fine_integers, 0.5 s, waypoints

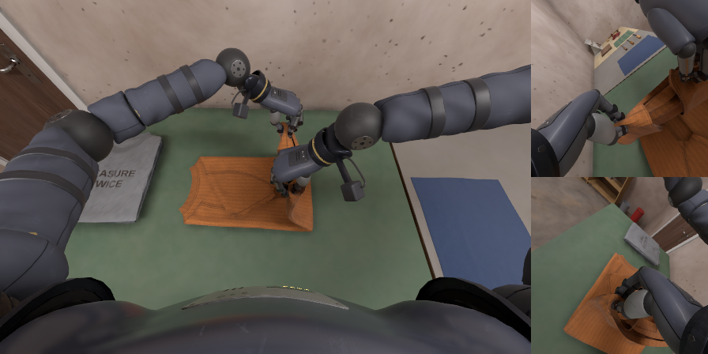R 345 -57 1029, 0 -8 -100, 3 100 -8, 1, tips 14 38 125, 21 54 126, 3 54 126, -12 47 122, -27 48 109. L 525 -62 1028, 0 -14 -99, 3 99 -14, 1, tips 15 -35 125, 22 -50 126, 5 -53 126, -13 -48 122, -28 -49 109. Base. Head 0 60. Camera 117 0 1492, 50 0 -87, 0 -100 0
34459,-5728,102897,-435,-31378,1184,113,1414,3830,12512,2098,5441,12593,282,5445,12568,-1207,4725,12176,-2716,4843,10942,52510,-6182,102806,431,31319,-2153,107,1514,-3526,12450,2248,-5015,12567,532,-5250,12601,-1299,-4810,12228,-2793,-4939,10936,0,0,0,-9,10511

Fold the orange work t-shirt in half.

34477,-5936,102884,-468,-31377,1185,0,1866,7271,10837,1943,3585,11704,454,4468,12113,-1203,4710,12170,-2708,4839,10942,52462,-6449,102884,511,31318,-2141,0,1910,-6833,10910,1860,-3169,11703,508,-4203,12052,-1277,-4798,12187,-2782,-5015,10935,0,0,11,-5,10509
